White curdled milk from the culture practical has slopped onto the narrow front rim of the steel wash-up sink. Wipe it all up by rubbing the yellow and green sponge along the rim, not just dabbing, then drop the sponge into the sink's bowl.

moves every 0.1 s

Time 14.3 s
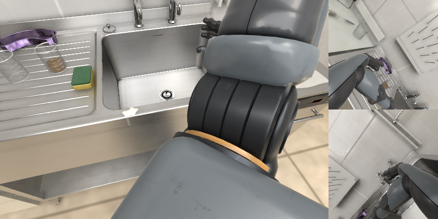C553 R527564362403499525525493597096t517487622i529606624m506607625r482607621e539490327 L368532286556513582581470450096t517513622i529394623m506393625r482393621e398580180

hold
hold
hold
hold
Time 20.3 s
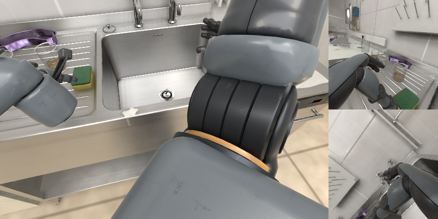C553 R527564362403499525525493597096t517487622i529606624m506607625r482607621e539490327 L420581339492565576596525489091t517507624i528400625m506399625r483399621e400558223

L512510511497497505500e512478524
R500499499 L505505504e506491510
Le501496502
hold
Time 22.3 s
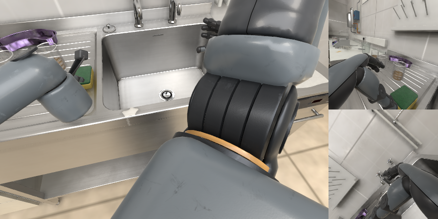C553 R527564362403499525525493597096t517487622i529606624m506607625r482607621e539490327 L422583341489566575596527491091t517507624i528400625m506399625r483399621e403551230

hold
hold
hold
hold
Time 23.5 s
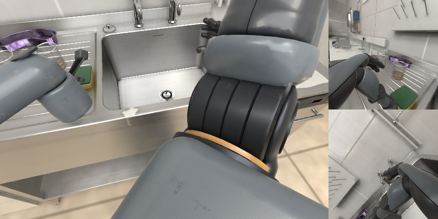C553 R527564362403499525525493597096t517487622i529606624m506607625r482607621e539490327 L422583341489566575596527491091t517507624i528400625m506399625r483399621e403551230

hold
hold
hold
hold
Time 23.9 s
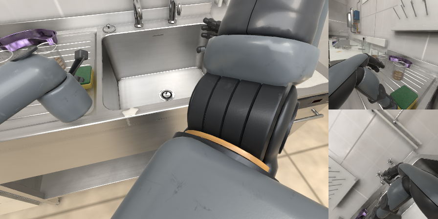C553 R527564362403499525525493597096t517487622i529606624m506607625r482607621e539490327 L422583341489566575596527491091t517507624i528400625m506399625r483399621e403551230

hold
hold
hold
hold
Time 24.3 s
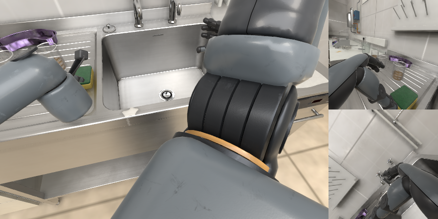C553 R527564362403499525525493597096t517487622i529606624m506607625r482607621e539490327 L422583341489566575596527491091t517507624i528400625m506399625r483399621e403551230

L500505506e504495506
L500510514e508489512
R500500500 L499516523e513488518
L498521530e520488524
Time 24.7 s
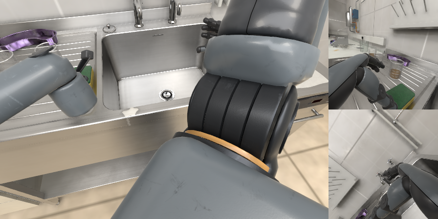C553 R527564362403499525525493597096t517487622i529606624m506607625r482607621e539490327 L422587347489565575596527491091t517507624i528400625m506399625r483399621e406548235

L498523531e523490526
L498523529e525493525
L497522525e524498521
L498520521
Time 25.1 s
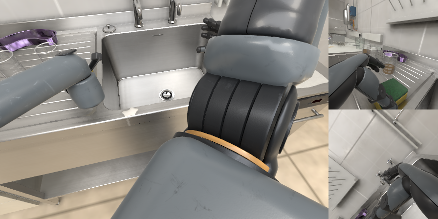C553 R527564362403499525525493597096t517487622i529606624m506607625r482607621e539490327 L420598361488565575596527491091t517507624i528400625m506399625r483399621e417545245

L498518516
L498517513
L498512509
L499507505
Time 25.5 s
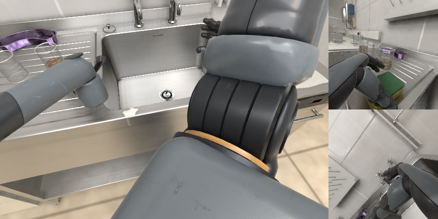C553 R527564362403499525525493597096t517487622i529606624m506607625r482607621e539490327 L420604366489565575596527491091t517507624i528400625m506399625r483399621e423550249

L499504502
Lt498500500
hold
Lt497500500
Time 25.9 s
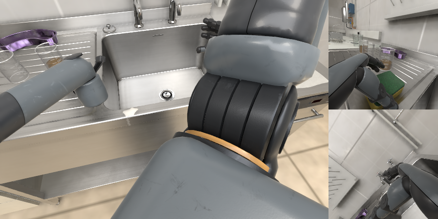C553 R527564362403499525525493597096t517487622i529606624m506607625r482607621e539490327 L419604367489565575596527491091t519507624i528400625m506399625r483399621e423551250

hold
Lt496500500
hold
hold
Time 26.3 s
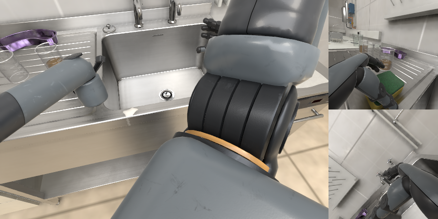C553 R527564362403499525525493597096t517487622i529606624m506607625r482607621e539490327 L419604367489565575596527491091t518507624i528400625m506399625r483399621e423551250

Lt495500499
hold
hold
Lt495501499
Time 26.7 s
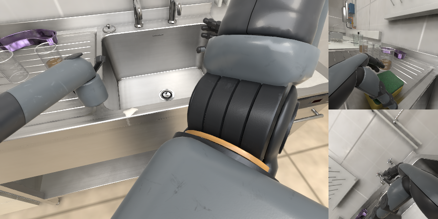C553 R527564362403499525525493597096t517487622i529606624m506607625r482607621e539490327 L419604367489565575596527491091t518507623i528400625m506399625r483399621e424551250

hold
Lt495501499
Lt495501498
L500501500t494503498
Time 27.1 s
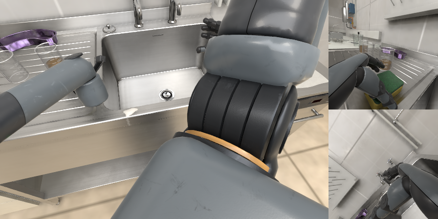C553 R527564362403499525525493597096t517487622i529606624m506607625r482607621e539490327 L419604367489565575596527491091t517507623i528400625m506399625r483399621e424551250

L500498500t495505497
L500497500
hold
Lt500501500
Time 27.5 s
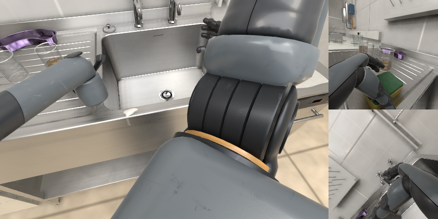C553 R527564362403499525525493597096t517487622i529606624m506607625r482607621e539490327 L419604367489565575596527491096t513512620i528400625m506399625r483399621e424550250

hold
Lt501500500
Lt501500500
Lt502500500
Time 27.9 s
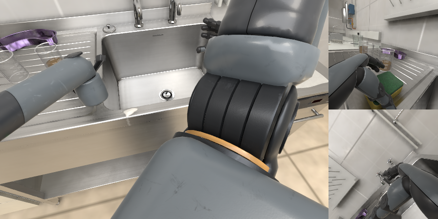C553 R527564362403499525525493597096t517487622i529606624m506607625r482607621e539490327 L419604367489565575596527491096t514512620i528400625m506399625r483399621e424550250

hold
Lt502500500
Lt501500500
hold
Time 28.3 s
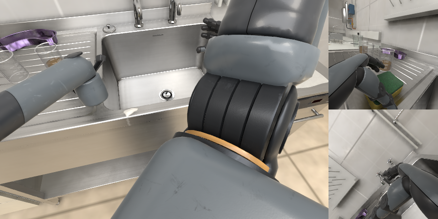C553 R527564362403499525525493597096t517487622i529606624m506607625r482607621e539490327 L419604367489565575596527491096t516512620i528400625m506399625r483399621e424550250

hold
hold
hold
hold
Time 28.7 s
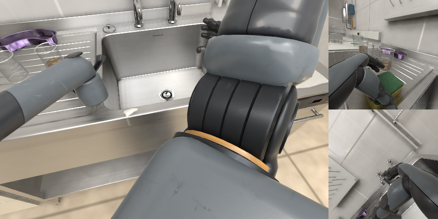C553 R527564362403499525525493597096t517487622i529606624m506607625r482607621e539490327 L419604367489565575596527491096t516512620i528400625m506399625r483399621e424550250

hold
hold
hold
hold
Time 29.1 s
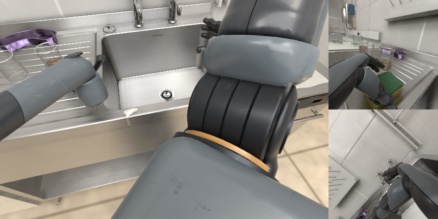C553 R527564362403499525525493597096t517487622i529606624m506607625r482607621e539490327 L419604367489565575596527491096t516512620i528400625m506399625r483399621e424550250

hold
hold
hold
hold
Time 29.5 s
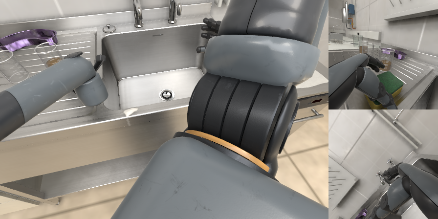C553 R527564362403499525525493597096t517487622i529606624m506607625r482607621e539490327 L419604367489565575596527491096t516512620i528400625m506399625r483399621e424550250

hold
hold
hold
hold
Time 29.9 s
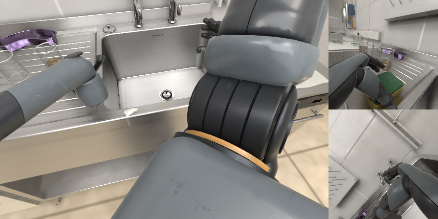C553 R527564362403499525525493597096t517487622i529606624m506607625r482607621e539490327 L419604367489565575596527491096t516512620i528400625m506399625r483399621e424550250

hold
hold
hold
hold
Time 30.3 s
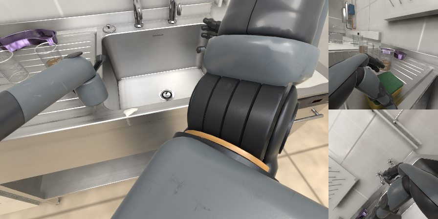C553 R527564362403499525525493597096t517487622i529606624m506607625r482607621e539490327 L419604367489565575596527491096t516512620i528400625m506399625r483399621e424550250

Lt499500500
hold
hold
hold
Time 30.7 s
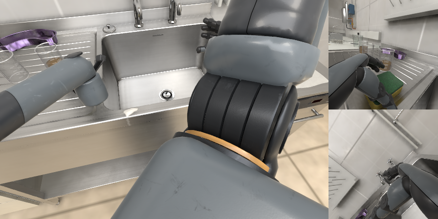C553 R527564362403499525525493597096t517487622i529606624m506607625r482607621e539490327 L419604367489565575596527491096t516512621i528400625m506399625r483399621e424550250

Lt500498502i500502500m500502500r500502500
Lt501490502i499507500m500508500r501508500
Lt501486502i499511500m500512500r501512500
Li499510499m500512500r501512500
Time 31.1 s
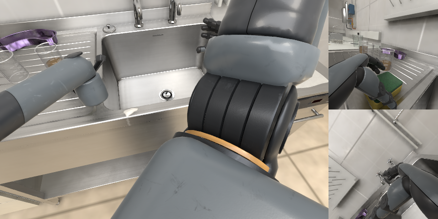C553 R527564362403499525525493597096t517487622i529606624m506607625r482607621e539490327 L419604367489565575596527491080t517504624i528407625m506407625r483407621e424550250

Li499510499m500512500r501512500
Lt499496499i499511500m500512500r501512500
Lt499491500i499513500m500512500r501512500
Lt500488500i500505500m500505500r500505500
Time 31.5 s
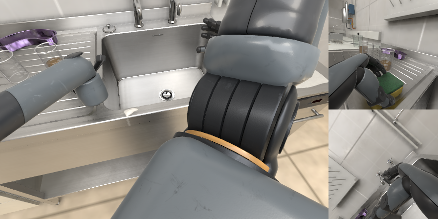C553 R527564362403499525525493597096t517487622i529606624m506607625r482607621e539490327 L419604367488565575596527491055t517494624i526423625m506421625r485424621e424550250

Lt500489500i500505500m500505500r500504500
Lt500489500i500503500m500505500
Lt500498500i500501500m500502499r500505500
Lt500492499i500505499m500505498r501506500
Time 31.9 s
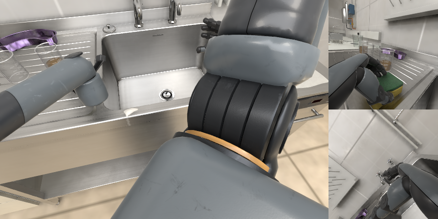C553 R527564362403499525525493597096t517487622i529606624m506607625r482607621e539490327 L419604367488565575596527491047t517488624i526426625m506422625r485425621e424550250

Lt501485498i499508499m500507498
Lt501483498i499509499
Lt500484498i499507499m500508499r500505499
Lt500486498i500505499m500509499r501507499
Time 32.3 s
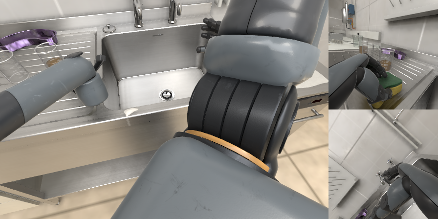C553 R527564362403499525525493597096t517487622i529606624m506607625r482607621e539490327 L419604367488565575596527491033t518480623i525435623m506425624r485428622e424550250

Lt499490499m500509499r501508499
Lt499494499i500501500r501508499
L500501500t499497500i500499501m500507499r500502499
L500502500t499498499r500502499
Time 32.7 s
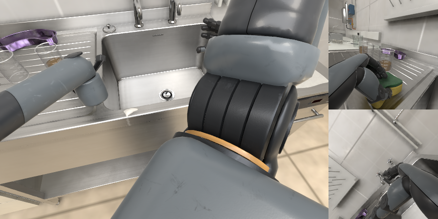C553 R527564362403499525525493597096t517487622i529606624m506607625r482607621e539490327 L419604367488565575596528491030t518479623i525437623m506428625r485431621e424550250

Lt499498500i500499501
Lt499497500r500501500
Lt499497500i500499500m500505499
L501497499i500499500
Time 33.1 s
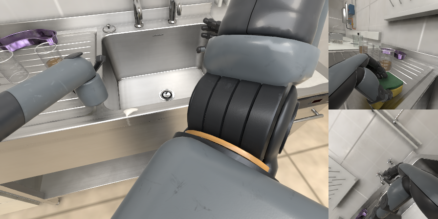C553 R527564362403499525525493597096t517487622i529606624m506607625r482607621e539490327 L419604367488565575596528491035t517483624i525436624m506428625r485430622e424550250

L501490498500501500500t499496499
L501479497500503500500e492480496
L500471495500504500500e492467494
L501471495500504500500t500495500i500499500e495466495
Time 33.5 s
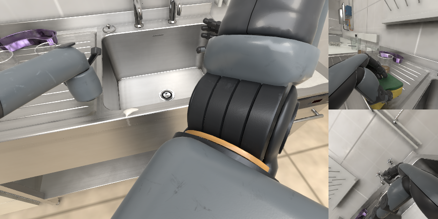C553 R527564362403499525525493597096t517487622i529606624m506607625r482607621e539490327 L420596366491565575595528487036t517485624i525435624m506429625r485430622e421542248

L501477496499503500500e496475494
L500486498t500495500
L499496500500501500500
hold
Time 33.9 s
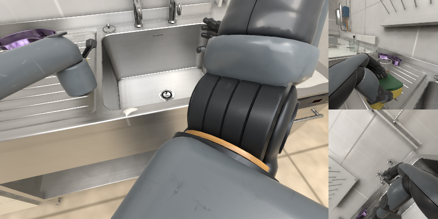C553 R527564362403499525525493597096t517487622i529606624m506607625r482607621e539490327 L420589365494566575595528484037t517485624i525434624m506429625r485430622e420535247

hold
L502500495500504500500
L504500490500509500500
L505499485500513500500
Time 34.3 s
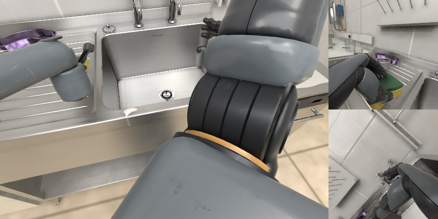C553 R527564362403499525525493597096t517487622i529606624m506607625r482607621e539490327 L421589362500566575593528476037t517485624i525434624m506429625r485430622e417534244

L507499481501517499500
L508500479501519499500
L509501479500519500500
L509501480500519500500
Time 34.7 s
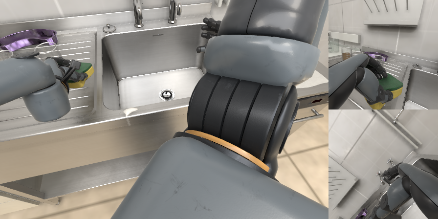C553 R527564362403499525525493597096t517487622i529606624m506607625r482607621e539490327 L426589354519565574584528454037t517485624i525434624m506429625r485430622e407530233

L509500480500519499500
L508500480500520499500
L508500480500520500500e486500477
L508501480500519500500e486506477
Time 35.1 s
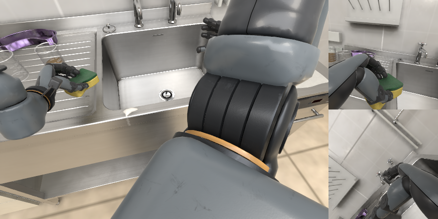C553 R527564362403499525525493597096t517487622i529606624m506607625r482607621e539490327 L430589345540565565568527432037t517485624i525434624m506429625r485430622e400529222

L508501481500519499500e488507479
L509502482500519499500e492501483
L509502482500519499500e497494490
L509503481500519500500
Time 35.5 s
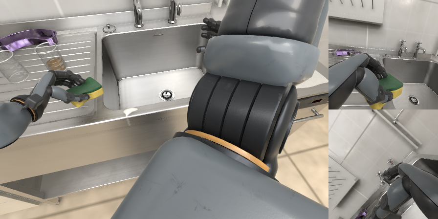C553 R527564362403499525525493597096t517487622i529606624m506607625r482607621e539490327 L436590335559564549543527414037t517485624i525434624m506429625r485430622e397530215

L509502482501520500500
L509503482500520500500e508481506
L509504482500519499500e510482510
L509504484500518499500e510486511
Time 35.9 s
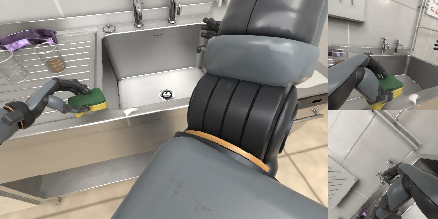C553 R527564362403499525525493597096t517487622i529606624m506607625r482607621e539490327 L440592326571563531516528405037t517485624i525434624m506429625r485430622e399523217

L508504485500517500500e508492511
L506503488500513500500e506495508
L504502492500508500500e504497506
L502501496500504500500
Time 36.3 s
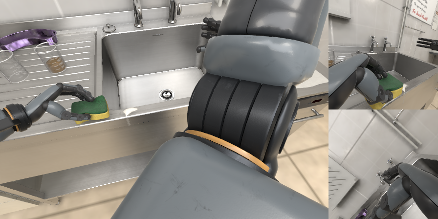C553 R529563365403499525525493597096t517487622i529606624m506607625r482607621e541489330 L446592325575563519500528404037t517485624i525434624m506429625r485430622e404520223

hold
hold
hold
L502505502500500499500
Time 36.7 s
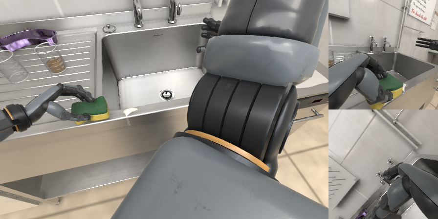C553 R527564362403499525525493597096t517487622i529606624m506607625r482607621e539490327 L443593321575563519500528404037t517485624i525434624m506429625r485430622e402520220

L505511504500500498500
L508517505501500497500
L510521506501500496500
L510520506501500496500
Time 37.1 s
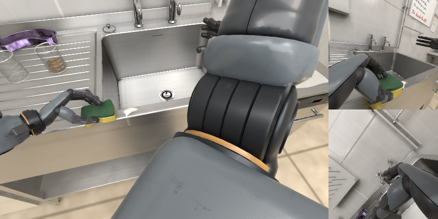C553 R527564362403499525525493597096t517487622i529606624m506607625r482607621e539490327 L447601324578559519501529404037t517485624i525434624m506429625r485430622e401528223

L510516505501500497500
L507509503
L507505501
L506503501
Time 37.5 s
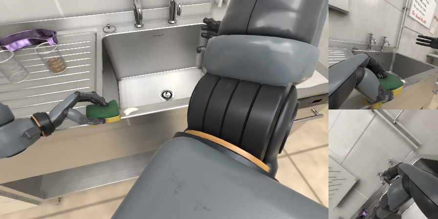C553 R527564362403499525525493597096t517487622i529606624m506607625r482607621e539490327 L450603325579558520502530405037t518485624i525434624m506429625r485430621e401533225

L506503501
L507502501500500499500
L507502501
L507502500
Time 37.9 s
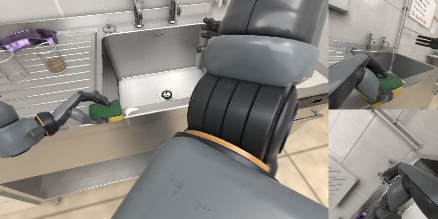C553 R527564362403499525525493597096t517487622i529606624m506607625r482607621e539490327 L452604326580557520502530405037t518485624i525434624m506429625r485430621e401534226

L506502500
L506502501
L506502501
L506502500
